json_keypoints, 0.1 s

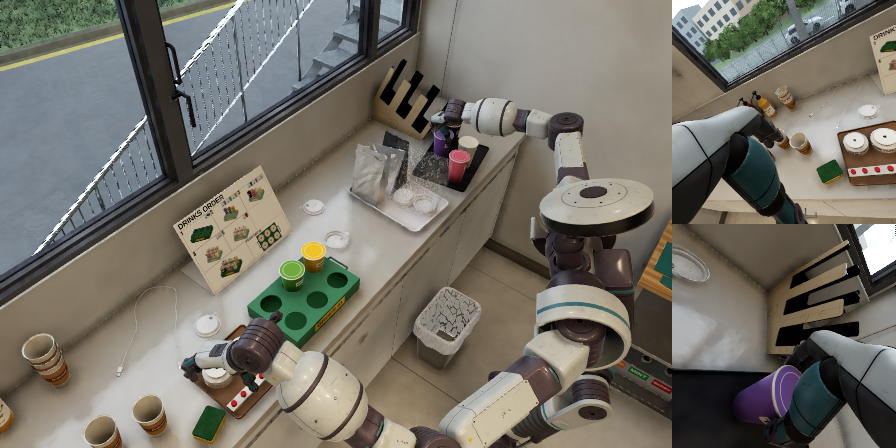R 493 -982 122, -24 -20 -95, 64 -77 0, 75, tips 22 11 153, 30 105 155, 6 106 155. L 842 537 421, 0 0 -100, -100 0 0, 119, tips 22 14 152, 30 -130 154, 6 -130 154. Base. Camera 431 1089 1579, 18 -68 -71, -96 -27 1
{"right": {"points": [522.8, -958.0, 235.7, 463.2, -945.7, 122.0, 523.6, -1018.4, 121.8], "thumb": [21.9, 10.7, 153.4], "index": [30.1, 105.4, 154.6], "middle": [5.7, 105.9, 154.8]}, "left": {"points": [842.1, 537.6, 540.7, 772.1, 537.6, 421.0, 911.1, 537.3, 420.3], "thumb": [21.5, 13.6, 151.9], "index": [29.9, -129.6, 153.6], "middle": [5.8, -130.1, 154.5]}, "base": [0.0, 0.0, 0.000]}

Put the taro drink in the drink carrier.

{"right": {"points": [524.6, -953.3, 275.8, 470.3, -947.1, 161.9, 520.6, -1007.7, 161.9], "thumb": [22.6, 27.2, 152.2], "index": [29.8, 95.3, 154.2], "middle": [5.8, 100.4, 153.5]}, "left": {"points": [841.6, 538.1, 541.1, 771.6, 538.0, 421.4, 910.6, 537.7, 420.9]}, "base": [0.0, -0.1, 0.000]}
